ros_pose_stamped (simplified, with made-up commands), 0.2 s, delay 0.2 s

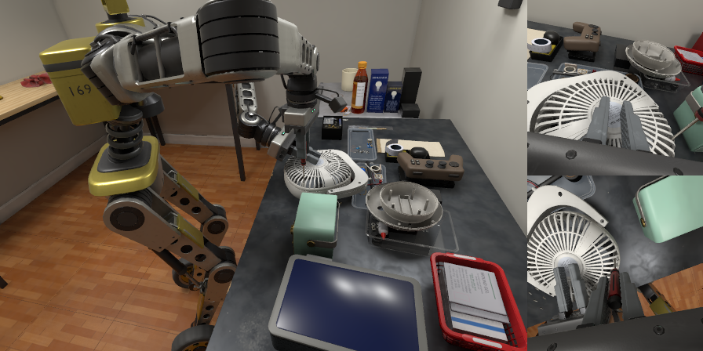R 394 -221 910, 1 0 -100, -62 -78 0, 14. L 451 -159 843, 74 -55 -38, -60 -80 0, 16. Base. Camera 179 -799 1271, 16 81 -57, 97 -25 -8
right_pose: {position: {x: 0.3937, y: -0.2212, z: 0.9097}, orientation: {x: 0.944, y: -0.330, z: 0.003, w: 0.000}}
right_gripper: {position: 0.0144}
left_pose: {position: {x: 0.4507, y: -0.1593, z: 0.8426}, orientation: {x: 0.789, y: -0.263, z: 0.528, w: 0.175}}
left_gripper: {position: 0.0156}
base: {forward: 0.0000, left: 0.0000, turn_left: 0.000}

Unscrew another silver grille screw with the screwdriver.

right_pose: {position: {x: 0.3920, y: -0.2226, z: 0.9046}, orientation: {x: 1.000, y: 0.012, z: 0.002, w: -0.002}}
right_gripper: {position: 0.0005}
left_pose: {position: {x: 0.4501, y: -0.1573, z: 0.8339}, orientation: {x: 0.796, y: -0.265, z: 0.517, w: 0.171}}
base: {forward: -0.0001, left: 0.0000, turn_left: 0.000}
